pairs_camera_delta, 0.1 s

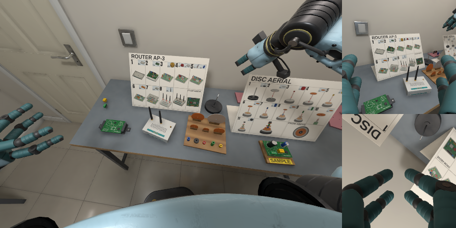R 280 -185 456, 8 -6 100, -84 54 9, 15, tips 18 -16 131, 19 16 131, -19 16 131, -19 -16 131. L -340 23 323, 59 -61 52, 80 44 -40, 112, tips 19 66 131, 19 -66 131, -19 -66 131, -19 66 131. Base. Camera 1457, 0 -58 -81

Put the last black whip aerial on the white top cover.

R: position x=-2 y=+0 z=+0 grip=+1 index index_x=+0 index_y=+0 index_z=+0 middle middle_x=+0 middle_y=+0 middle_z=+1 ring ring_x=+0 ring_y=+0 ring_z=+0 | L: position x=-2 y=+0 z=+0 | base forward=+0 left=-4 turn_left=+0.0
